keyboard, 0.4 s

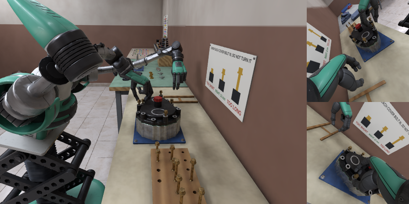R -49 304 789, 5 100 0, 100 -5 3, 23, tips 15 28 124, 24 66 126, 6 66 126, -10 40 66, -21 39 59. L 124 311 993, -1 100 2, -3 -2 100, 30, tips 15 -24 124, 24 -69 125, 6 -69 125, -10 -40 66, -21 -39 60. Base. Camera 429, 0 38 92, 100 -1 0

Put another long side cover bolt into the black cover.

R> d7 r32 s22 e2
